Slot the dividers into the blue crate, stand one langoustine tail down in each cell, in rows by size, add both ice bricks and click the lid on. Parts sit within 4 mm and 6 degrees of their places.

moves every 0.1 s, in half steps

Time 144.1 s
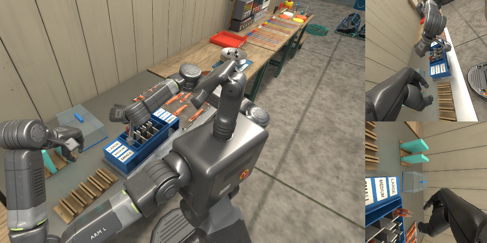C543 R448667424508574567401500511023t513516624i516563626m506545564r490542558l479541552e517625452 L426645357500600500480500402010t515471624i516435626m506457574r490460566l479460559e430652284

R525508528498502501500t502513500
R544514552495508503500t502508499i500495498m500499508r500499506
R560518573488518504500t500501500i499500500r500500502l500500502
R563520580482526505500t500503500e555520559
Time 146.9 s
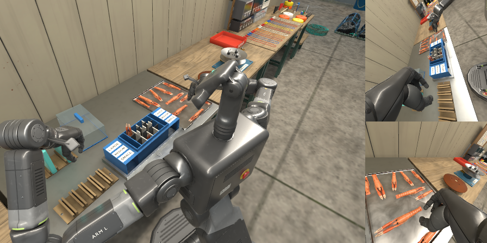C543 R526695513468595502506500600009t515529625i515564625m506543574r490540566l479539560e617651477 L426645357500600500480500402010t515471624i516435626m506457574r490460566l479460559e430653285

R558522560503534523500
R557520559505534522500
R557520559505534522500
R559522558506534521500
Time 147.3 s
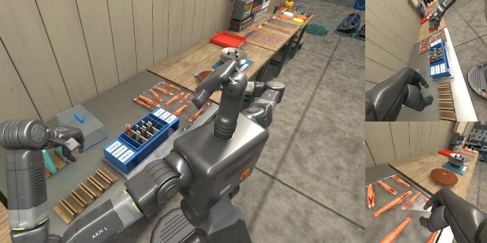C543 R537699525455588514530500595009t515529625i515564625m506543574r490540566l479539560e626651472 L426645357500600500480500402010t515471624i516435626m506457574r490460566l479460559e430653285

R557522559509534522500e523494484
R560526561510532520500
R564532568509528518500
R559542562507522514500
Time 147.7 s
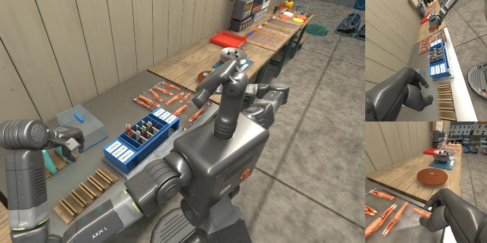C543 R549705538448580529549500587009t515529625i515564625m506543574r490540566l479539560e631650469 L426645357500600500480500402010t515471624i516435626m506457574r490460566l479460559e430653284

R540546543505514509500
R519540520
R504522507500502500500
hold
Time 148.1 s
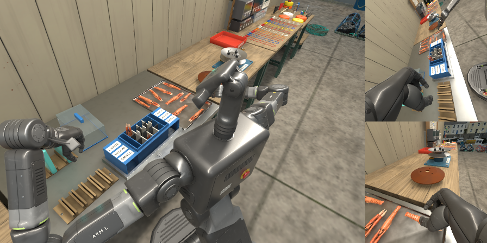C543 R553712543447579533553500585009t515529625i515564625m506543574r490540566l479539560e631652469 L426645357500600500480500402010t515471624i516435626m506457574r490460566l479460559e430653284

hold
hold
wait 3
R496498502
hold
